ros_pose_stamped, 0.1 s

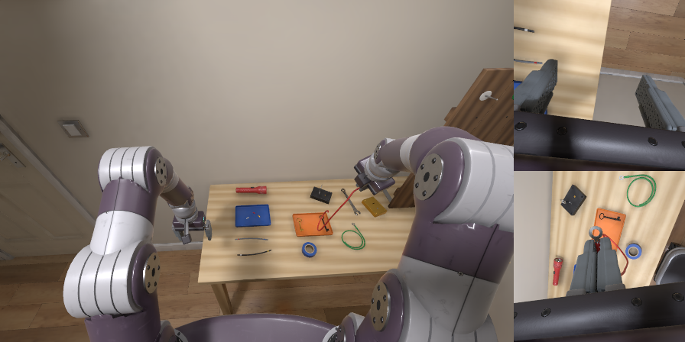R 481 -339 401, 40 -15 -90, -86 -40 -32, 6. L 435 220 184, 0 0 -100, 0 100 0, 94. Base. Camera 25 1 911, 72 -1 -70, -1 -100 0
right_pose: {position: {x: 0.4810, y: -0.3391, z: 0.4008}, orientation: {x: -0.810, y: 0.543, z: -0.214, w: 0.052}}
right_gripper: {position: 0.0056}
left_pose: {position: {x: 0.4349, y: 0.2200, z: 0.1835}, orientation: {x: 0.000, y: -1.000, z: 0.001, w: 0.001}}
left_gripper: {position: 0.0940}
base: {forward: 0.0000, left: 0.0000, turn_left: 0.000}

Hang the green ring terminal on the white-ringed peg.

right_pose: {position: {x: 0.4807, y: -0.3395, z: 0.4009}, orientation: {x: -0.810, y: 0.543, z: -0.214, w: 0.052}}
right_gripper: {position: 0.0002}
left_pose: {position: {x: 0.4346, y: 0.2196, z: 0.1838}, orientation: {x: 0.000, y: -1.000, z: 0.000, w: 0.000}}
base: {forward: 0.0010, left: -0.0519, turn_left: -0.014}
